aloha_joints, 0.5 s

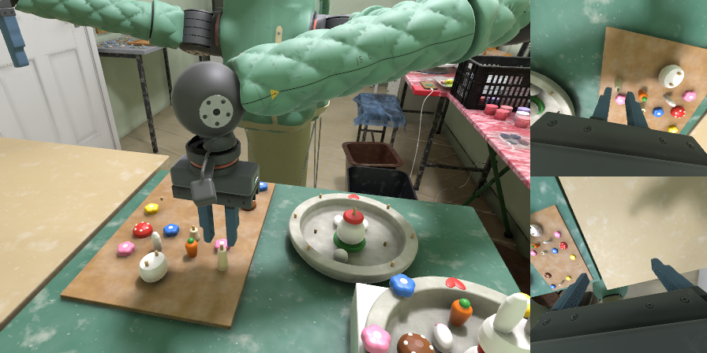R joints 114 52 -94 101 -73 102 -131, 754 -303 296, 0 0 -100, 0 -100 0, 110. L joints 108 33 -111 94 104 -78 58, 832 116 76, 0 0 -100, 2 -100 0, 26. Torso joints 484. Camera 1185 274 406, -83 -21 -51, -25 97 1
[1.877, 0.578, -1.932, 1.643, 1.813, -1.364, 1.016, 0.23, 1.993, 0.913, -1.644, 1.756, -1.274, 1.774, -2.278, 1.00, 0.484]

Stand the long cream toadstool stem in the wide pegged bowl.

[1.877, 0.582, -1.932, 1.644, 1.812, -1.364, 1.014, 0.23, 1.993, 0.913, -1.644, 1.756, -1.274, 1.774, -2.278, 1.00, 0.484]
